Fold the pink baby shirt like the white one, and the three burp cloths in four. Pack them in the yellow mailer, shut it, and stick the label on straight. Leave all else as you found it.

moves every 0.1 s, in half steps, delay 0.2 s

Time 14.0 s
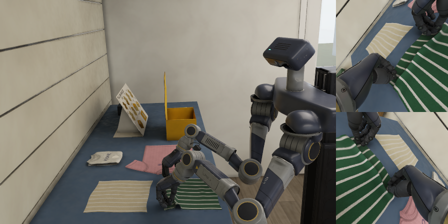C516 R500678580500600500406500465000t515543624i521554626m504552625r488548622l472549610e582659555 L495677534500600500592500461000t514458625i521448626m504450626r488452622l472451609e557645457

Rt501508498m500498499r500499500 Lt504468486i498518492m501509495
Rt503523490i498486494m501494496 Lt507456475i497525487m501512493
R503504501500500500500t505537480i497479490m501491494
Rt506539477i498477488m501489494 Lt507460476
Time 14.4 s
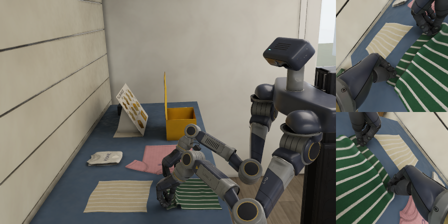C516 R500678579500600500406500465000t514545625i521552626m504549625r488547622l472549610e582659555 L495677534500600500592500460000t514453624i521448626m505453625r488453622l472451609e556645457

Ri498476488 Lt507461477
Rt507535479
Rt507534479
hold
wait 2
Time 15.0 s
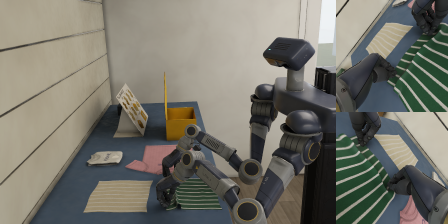C516 R500678580499600500406499465000t513550623i522551626m503549625r488547622l472549610e582659555 L495677534500600500592500461000t514452624i522448626m505453625r488453622l472451609e557645457

R501500502 L501500502
hold
hold
L503500501
R503500501
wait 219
R496500501 L496500501
R490500501 L490500501
R485500501 L485500501
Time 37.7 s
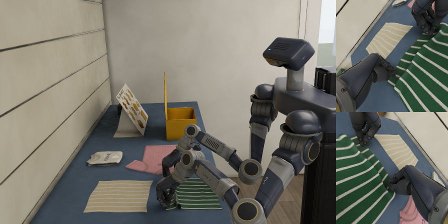C516 R500678580500600500406500465000t513550623i522551626m503549625r488547622l472549610e581659555 L495677534500600500592500460000t514452624i522449626m505453625r488453622l472451609e556645457

R485500501 L485500499
R486500503 L485500501
R486500503 L485500501
R487500500 L485500501
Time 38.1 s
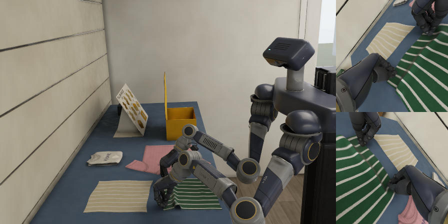C516 R497678579500600500406500465000t513550623i522551626m503549625r488547622l472549610e579658556 L492677534500600500592500460000t514452624i522449626m505453625r488453622l472451609e555645457

R487498500 L487498500
R492488503 L496488499
R499476503i497478489 L502476499t506462478i497524489
R503480501t505523487i498484492m501494496r500503500l500503500 L504478501501500502500t505473486i497518492m500506496r500497500l500497500
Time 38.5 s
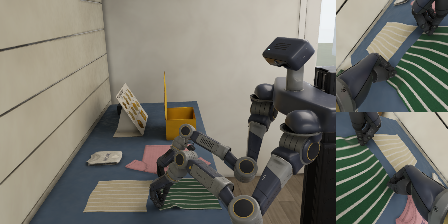C516 R494677580500600500406500465000t513550623i522551626m503549625r488547622l472549610e576657556 L489677534500600500592500461000t514452624i522448626m505453625r488453622l472451609e554644458

R503490501499500503500t503506497i499494497m501499499r500505500l500505500 L505490502t502490495i498509496m500501498
Rt502485501i500507499m500509500r499517502l498513501 L504498501t501511500i499494499m499493499r500488500l500489500
Rt502490501i502502500m500505501r500506500l500505500 L504500501t500507500i499499500m499497501r500497500l500497500
Rt501483501i501510500m499510501r500508499l500510500 L504500501501500502500t500514500i501491501m499490501r500492500l500491500
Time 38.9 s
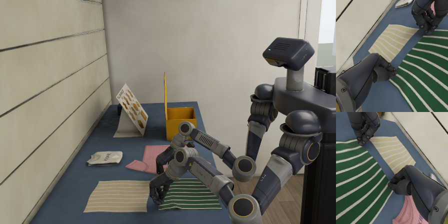C516 R493674580499600499406499465000t513549623i519554626m503550625r488549622l472551610e575656556 L489674534500600500592501461000t515452624i523448626m505452625r488451622l472449609e553643458

Rt500493501i501504501m500504501r500501499l501503499 L504498501t499507500i500497500m499494501r500497500l501497500
R504498501501500502500t500488500i500510500m500511500r500509499l501510499 Lt499513500i499488500m500487500r500492499l500490500
Rt500497500i500502500m501504500r500504500l501503499 L504498501t500504500i499498499m500496500r500496500l500497500
Rt500490500i500509500m501510500r500510500l501510500 L505498502501500502500t501509501i499492499m501490500r500490500l501492500
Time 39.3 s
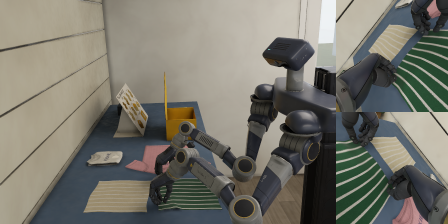C516 R493674580499600499406499465012t515533624i522561626m503560626r487560622l472562610e576656556 L490674534499600501592501460007t514464624i522441626m503442625r488442622l472440609e554643458

Rt501498500i500502499m501502499r500503500l500503500 L505498502t501503501i499498499m501497500r500495500l500496500
Rt500491500i499509499m500509499r500510500l500510500 L504498501t501511501i500489500m500489500r500489500l501490500
Lt500509500m500492500r500491500l500490500
R501498502499500503500t500494500 L503498501
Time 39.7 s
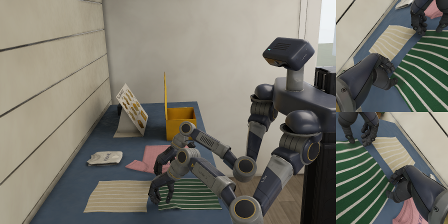C516 R494674580498600500406498465027t515526624i522568626m504568625r487568622l473570609e576656556 L490674534498600501592502460024t515473625i521434625m504433625r488434621l473432609e555644457

Ri500502500
R502498499500500500500
hold
hold
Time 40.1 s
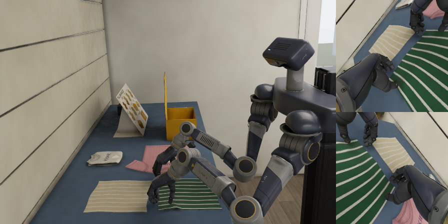C516 R493674580497600499406497465040t515520624i521574625m504574625r487575622l473577609e576656556 L490674534498600501592502461040t515481624i521426626m504426625r488425621l473423610e555644457

R507504502 L511504501
R511510502 L519510500e510506492
R513512502 L521512499e512506492
R513514500 L518512498e513510494
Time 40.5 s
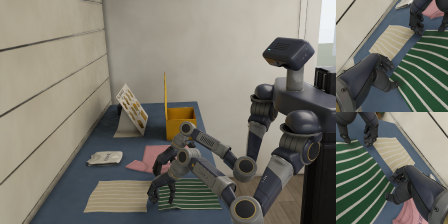C516 R494674580498600499406498465040t515519624i521574625m504574625r487575622l473577609e577657556 L491674534498600501592502461040t515481624i521426626m504426625r488425621l473423609e555644457

R509514501 L513514500e509510497
R504512501 L506512500
L503506501
R501504502
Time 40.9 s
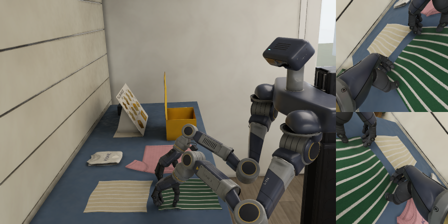C516 R496678580498600499406498465040t515519624i521574625m504574625r487575622l473577609e580659556 L495677533498600501592502460040t515481624i521426626m504426625r488425621l473423609e558646456

hold
R501504502
Rt501500501
Rt501502500i500499500r500494500l500495500 Lt501496500i500503500m500501500r500507500l500507500
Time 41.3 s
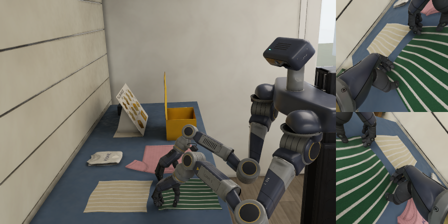C516 R496678580498600499406498465040t515519624i521574625m504574625r487575622l473577609e580659556 L495677533498600501592502460040t514480624i521426626m504426625r488425621l473423609e558646456

Rt501507500i500497500m500499500 Lt501492499i500505499m500502499
Rt500502500i500499500m501500500l500495500 Lt501492499
Rt501506499i500498500m500498500 Li500503499m500502499r500503500l500503500
Rt501500500i500501500m500500501r500499500 Lt500496500i500502500m500502500
Rt500504500i500498500m500499500r500499500l500499500 L500504500501500502500t500497500
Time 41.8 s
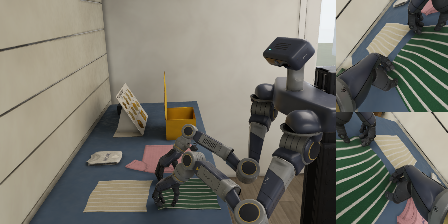C516 R496678580498600499406498465035t515523624i521572625m504574625r487569622l473571609e579659556 L495678533498600501592502460029t515474623i521431625m504428624r488432621l473430610e558646456

Rt500501501i500498500m500497500r500501500l500501500 Lt500497500i500502500m500502500r500501500l500501500
Rt500501500i500499500m500499500r500499500l500498500 Lt500497500i500502500m500502500r500502500l500502500
Rt500506499i500497500m500497500r500498500l500497500 Li500502500m500503500r500503500
Rt500507499i500497500r500496500 Lt500497499i500502500l500502500
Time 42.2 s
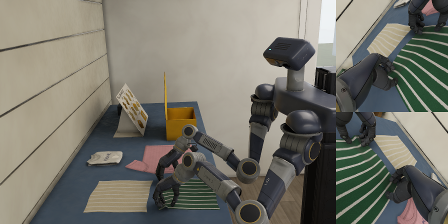C516 R496678580498600499406498465032t515524624i521571625m504571625r487569622l472571609e580659556 L495678533497600501592503460024t515471623i521433625m504430625r488434622l472432610e558646456

R501504502499500503500t500502500i500498500m500497500r500498500 Li500502499m500502500r500502500l500502500
Rt500498501m500499500r500498500l500498500 Lt500497500i500502500m500502500r500502500l500502500
Rt500502500i500498500m500498500r500498500l500498500 L503502501
Rt501504499i500497499l500498500 L503502501501500502500
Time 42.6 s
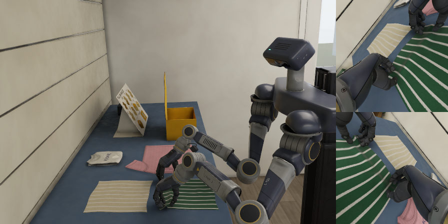C516 R496678580497600499406497465025t515529624i521568625m504569625r487566622l472568609e580659556 L494678533497600501592503460019t515468623i521435624m504433624r488437622l472434610e558646456

Rm500498499r500498500l500498500 Lt500498500i500502500m500502500r500502500l500502500
Rt501504500i500497500r500498500 Li500503500
Rt500502500i500499500m500499500 Lt501498500m500502500l500502500
Rm500499500 Lt501498499m500502500r500502500l500502500
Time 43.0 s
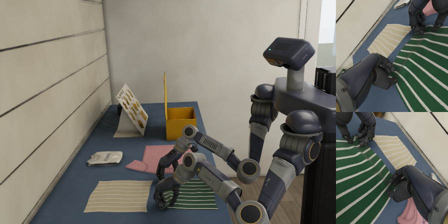C516 R496678580497600499406497465018t516532623i521565624m504567624r487563622l472565609e580659557 L495678533496600502592504460016t515466623i521437625m504435625r488439622l472436610e559647456

Rt500502500i500499500m500498500r500499500l500498500 Lt500497499i500502499
Lm500502500l500502500
Rr500499500
Rt500501500i500498500m500499500r500498500l500499500 Lt500499500
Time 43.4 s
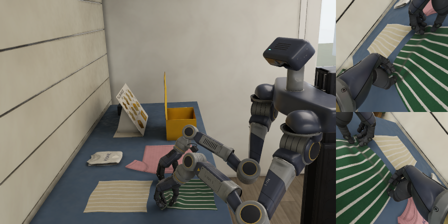C516 R496678580497600499406497465015t515534623i521564625m504566625r487562622l472564609e580659556 L495678533496600502592504460012t516465622i521439624m504436624r488440622l472438610e559647456

Rt500501500m500499500
Rl500499500
Rt500501500i500499500m500499500r500499500l500499500 Lr500501500
Rt500501500i500499500m500499500
Rr500499500l500499500
R501502502499500503500t500502500i500499500m500499500
Ri500499500m500499500r500499500l500499500
R503502501i500499500 L503502501501500502500
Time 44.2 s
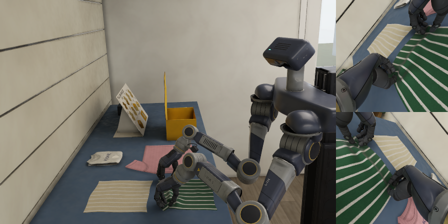C516 R496678580496600499406496465010t516537623i521561625m504563624r487559622l472562609e580660557 L495678533496600502592504460010t515464622i521440624m504437624r488442621l472439610e559647456

Rt500501500i500499500m500498500r500499500l501498500
Ri500499500r500499500
R501502502499500503500t500501500i500499500r500499500 Li500501500
Ri500498500m500499500r500499500l500499500 L501502502501500502500
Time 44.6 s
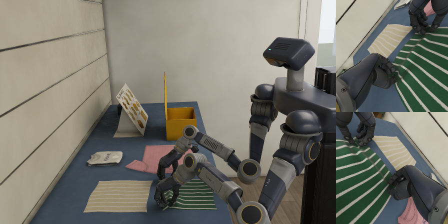C516 R496678580496600499406495465007t515538623i521560625m504562625r487558622l473560609e581660557 L495678533495600502592505460010t515463622i521440624m504437624r488442621l472439610e559647455

Rt500501500m500499500r500499500 Lt500499500
R503502501t500501500r500499500l500499500e501496496 L503502501501500502500
R503502501499500503500m500498500r500498500l500499500 Ll500501500
Rt500501500i500499500 Lm500501500
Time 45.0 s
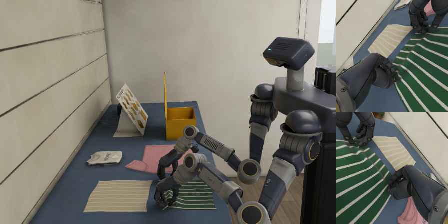C516 R496678580495600498406494465005t516539623i521558625m504561625r487557622l473559609e581660556 L495678533494600503592506460009t515463622i521440624m504438624r488442621l472439610e560648455

Rl500499500
Rt500502500 Lr500501500
Ri500499500m500499500r500499500l500499500
Rm500498500
Ri500499500l500499500
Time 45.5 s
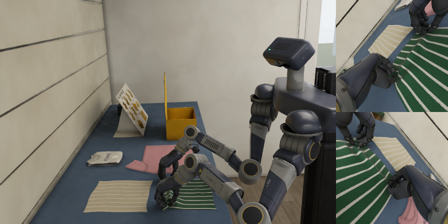C516 R496678580493600497407493465003t515540623i521557625m504560625r487555622l473557609e582660556 L495678533494600503592507460008t515463622i521441624m504438624r488442621l472440610e560648455

Rt500502500i500499500r500499500l500499500
Rt500503499i500498499m500498499l500499500 Lt501498500i500501500
Rt501508497i500496498m500496499r500499500l500499500 Lt501494498i499504499m500502499
R501502502t501509497i500495499r500499500l500499500 L500500500t501493498
R501500502i500495499 Lt501494498i500504499m500503499l500501500
Lm500502500
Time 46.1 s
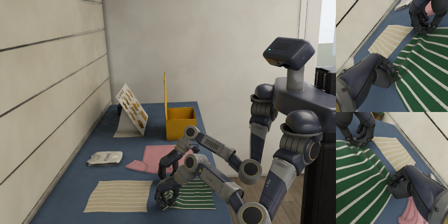C516 R496678579493600497407493465000t516542622i521555624m504558625r487554622l472556609e582660556 L495678533494600503592507460002t516458621i520443623m504439624r488443621l472440610e560648455

Rt501509497i500495498m500496499r500499500l500499500 L503498501i500502500r500501500
Lt500498500l500501500
Ri499494498r500499500l500499500 Lt500497500i500502500m500502500r500502500
Li500502500l500501500
Lt500497499i500503499m500503500r500502500l500502500
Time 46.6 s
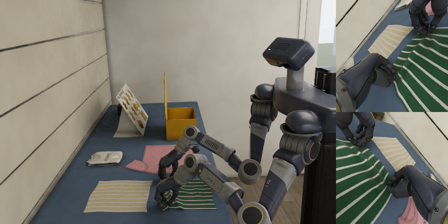C516 R496678580493600498407493465000t516543623i521555625m504557625r487552622l472554609e581660556 L495678533494600503592507460000t516456621i521445624m504441624r488444621l472442610e560648455

Rr500499500l500499500 Lt500496499i500504499r500502500
Rt501509497 Lm500503499l500502500
Rm500496499
Lt501495498i499504499m500503499r500501500l501502500
hold
R503498501t501510496 L503498501r500501500
R503494503i500493497 L503494501
R505492502 L504490501
R504490501 L504488501r500501500
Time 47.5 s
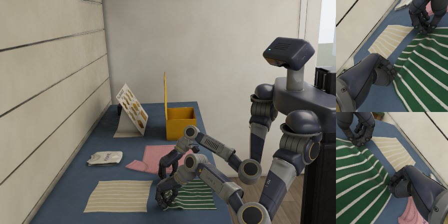C516 R496678580494600498407493465000t516543623i520555625m504557625r488551622l472553609e581660556 L495678533494600503592507460000t515454621i520445624m504444624r488447622l473446610e560648455

R506486500i500493498 L504488501i500505498
R508484499 L509484501
R509482501 L511482502
R511480501r500499500l500499500 L511480501
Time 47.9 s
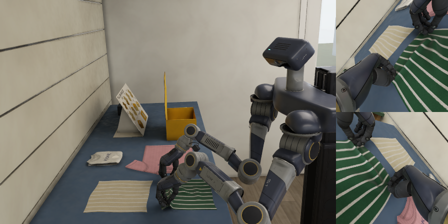C516 R497675580494600498407493465000t516543623i521555625m504556625r488551622l472553609e581659556 L495675533494600503592507461000t515454621i521445624m504445624r488448622l473446610e559647455

R509484501 L509484501t500507504i500500501m500499502r500502500l500503500
R506492500 Lt500505504i500502501m500502502r500505500l500505500
R503498501 Lt500503502i500503500m500503501r500501500l500502500
Lt500499500i500503500m500503500l500499499
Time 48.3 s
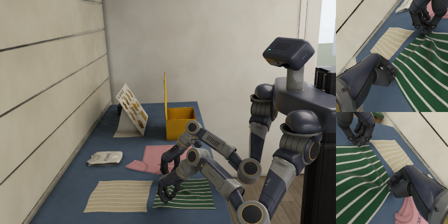C516 R498672580493600498407493465000t516545622i521554625m504555625r487551622l472552609e581658555 L497672533494600503592507460000t515457623i521445625m504445625r488449622l473447610e559646454

Lt501493498i500504499m500502499
Lt501488496i500506498m500502499
Lt502485495i500508497m500503499
Lt501494498i500504498m500501499
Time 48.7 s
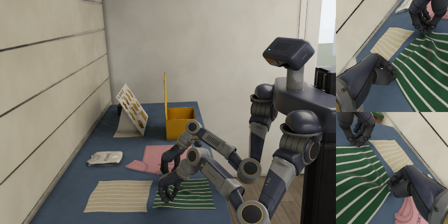C516 R498672580494600498407493465000t516545622i521554625m504555625r488550622l472552609e581658555 L497672533494600503592507460000t515458624i521447626m504448625r488450622l473448609e559646454

L499500503t501499499i499501499m500497500r499497501l499497501
L495502504499498498500t500513501i500489501m500491500r500491501l497488502
L492502507t500527501i500480501m500474501r499473501l499475502
L492502507499498498500t500531501i500478500m500472501r500471499l501474500
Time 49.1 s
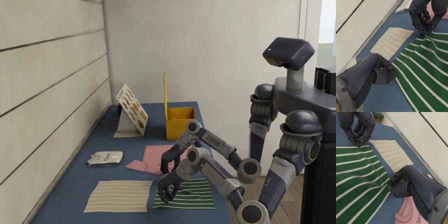C516 R498672580494600498407493465000t516545622i521554625m504555625r488550622l472552609e581658555 L497672533494600503592506461000t515457623i521446625m504447625r487448622l472445609e558646455

L492504507i500480499m500480500l503485499
L492504507499498498500l502491498
L492502507
L491502505497498499500
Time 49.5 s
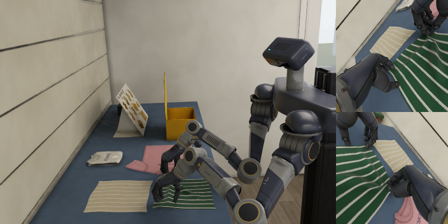C516 R498672580494600498407493465000t516545622i521554625m504555625r488550622l472552609e581658555 L494673535496600502592505462052t515487625i521421626m504419625r487418622l472419610e556645457

L491504505497498499500
L492504507499498498500
L496502506
L499500503499500498500
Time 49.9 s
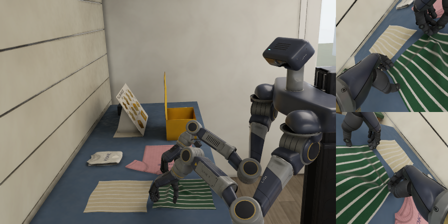C516 R498672580494600498407493465000t516545622i521554625m504555625r488550622l472552609e581658555 L492674536497600501593503463056t515489624i521418625m504418625r487417621l473416609e554645459

L501498502
hold
hold
hold
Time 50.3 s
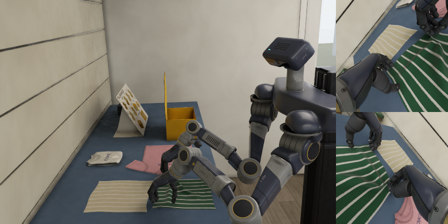C516 R498672580494600498407493465000t516545622i521554625m504555625r488550622l472552609e581658555 L492674536499600501593502463056t515489624i521418625m504418625r487417621l473416609e554644459

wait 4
L501504502
L499514503
L499518503
L501514502
L503508501
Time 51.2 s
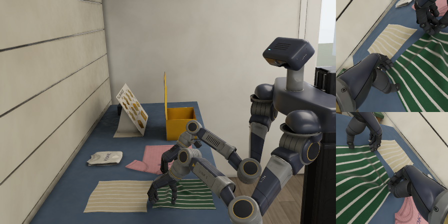C516 R498672580494600498407493465000t516545622i521554625m504555625r488550622l472552609e581658555 L491676536499600501593502463056t515489624i521418625m504418625r487417621l473416609e554645460

hold
Lt501496500i499502500m500501500r500506500l500506500
Lt501492500i499504500m500502500
Lt501487499i500506500m500503500
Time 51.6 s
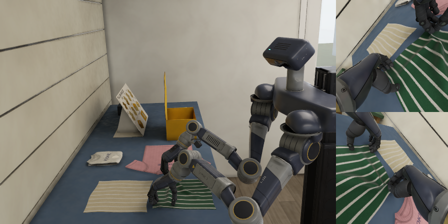C516 R499672580493600497407493465000t516545622i521554625m504555625r488550622l472552609e581658555 L491678536499600501593502463056t514489624i521418625m504418625r487418621l473417609e554646460

Lt501487499i500506500m500503500r500503500l500502500
Lt501489498i500506499m500505499r500503500l500503500
Lt501492499i500506500m500506500r500505500l500505500
Lt500494499i500506499r500505500l500505500
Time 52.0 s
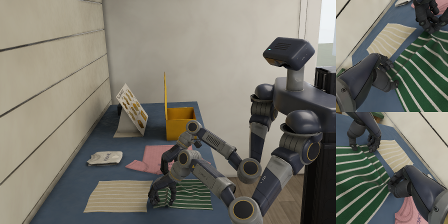C516 R498672580494600498407493465000t516545622i521554625m504555625r488550622l472552609e581658555 L491678536499600501593502463038t515476623i521425625m504422625r487424621l473422609e554646460

Lt500495500m500504500r500505500l500504500
Lt500495499i500505499m500504499r500504500l500504500
Lm500504500r500504500l500504500
L503502501501500502500t500497499i500503500m500503500
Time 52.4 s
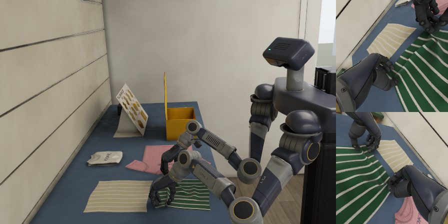C516 R498672580494600498407493465000t516545622i521554625m504555625r488550622l472552609e581658555 L491678536498600501593502463027t516470623i521430624m504427625r487430621l473428609e555646460

Lt500497500i500503500m500503500r500503500l500502500
Ll500502500
Lt500497500i500503500m500502500r500502500l500502500
Lt500497500i500503500m500502500r500502500l500503500
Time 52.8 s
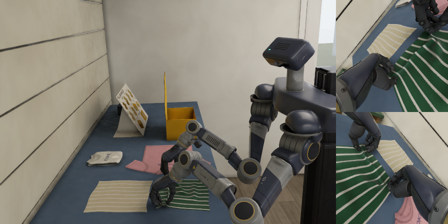C516 R499672580493600497407493465000t516545622i521554625m504555625r488550622l472552609e581658555 L491678536497600501593503463018t516466622i521434624m504432624r487434621l472432609e555647460

L502500499i500503500m500502500r500502500
Lt500497500i500503500m500503501r500503500l500503500
Li500503500
Lt500497499i500503500m500503500r500503500l500503500
L503502501501500502500t500497499i500503499r500503500l500503500
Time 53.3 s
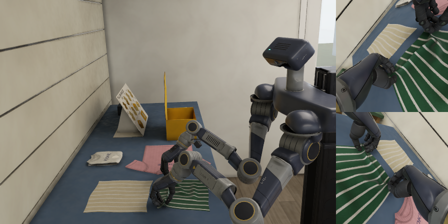C516 R498672580494600497407493465000t516545622i521554625m504555625r488550622l472552609e581658555 L491678536497600501593503463011t516462622i521438624m504435625r487437621l472436609e555646460

Lm500502500
Lt500498500i500502500m500502500r500502500
hold
L503500501501500502500t500498500i500502500l500501500
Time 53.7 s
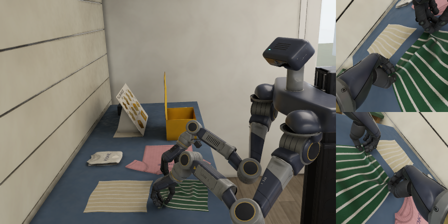C516 R499672580494600498407493465000t516545622i521554625m504555625r488550622l472552609e581658555 L491678536496600502593504463006t516460621i521440624m504438624r487440621l472438609e556647459

Li500502500m500501500r500501500l500502500
L502500499501500502500t500497499m500502500r500502500
Li500503499
L503500501501500502500t500497499m500502500l500501500
Lr500501500
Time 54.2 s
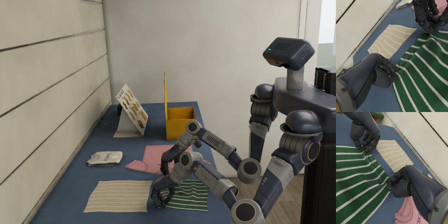C516 R499672580494600498407493465000t516545622i521554625m504555625r488550622l472552609e581658555 L491678536495600502593505463004t516459622i521441624m504440624r487442621l472440609e556647459

L501500502501500502500i500502500
Ll500501500
Lt500497500
L502500499m500501500r500501500
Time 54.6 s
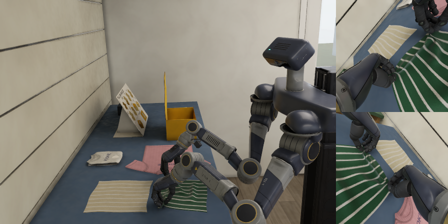C516 R499672580494600498407493465000t515545622i521554625m504555625r488550622l472552609e581658555 L491678536494600503593507463002t516459621i521443624m504441624r487443621l472441609e557648459

Li500502499
Lt500496499i500503499m500502500r500501500l500501500
Lr500501500l500502500
hold
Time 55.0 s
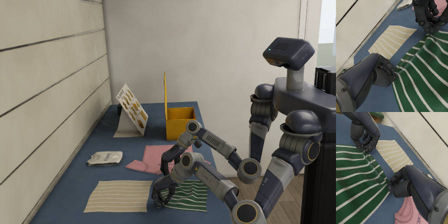C516 R499672580494600497407493465000t515545622i521554625m504555625r488550622l472552609e581658555 L491678536494600503593507463001t516458622i521442624m504442625r487445621l472443609e557648459

Lr500501500
Li499504499
L501498502
hold
L503496501i500504499m500502499
L504490501t500496498
L504488501r500501500
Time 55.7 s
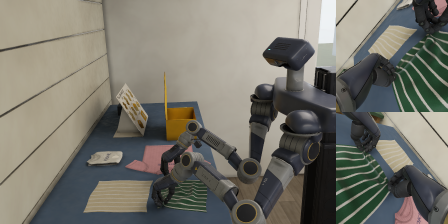C516 R498672580494600498407493465000t515545622i521554625m504555625r488550622l472552609e581658555 L491678536494600503593506463001t516458622i520442624m504442625r487446621l472444609e557648459

L504486501e493488498
R503496501 L508484499t500495499i500504499
R503492503 L514482497
R503488503 L518480496
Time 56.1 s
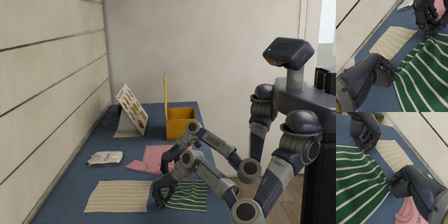C516 R499672580494600497407493465000t515545622i521554625m504555625r488550622l472552609e580658555 L492675536494600503593507463001t516459622i521443625m504442624r487446621l472444609e556646458

R503488503 L518478496m500502500l501501500
R503488503 L517478494t500495498i500505499
R504488505 L517478494
R504490505 L514482497t500494498m500503499r500501500l500501500
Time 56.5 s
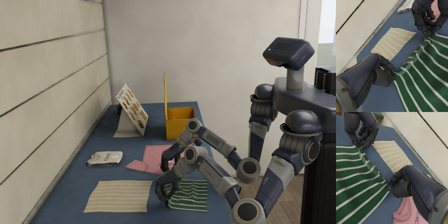C516 R499670580493600498407493465000t516545622i521553625m504555625r488550622l472552609e579657555 L496670535494600503593507463001t516458623i521442625m504443625r487446621l473444609e557645457

Li500505498
R503498501 L503498501
Lr500501500l500501500
hold
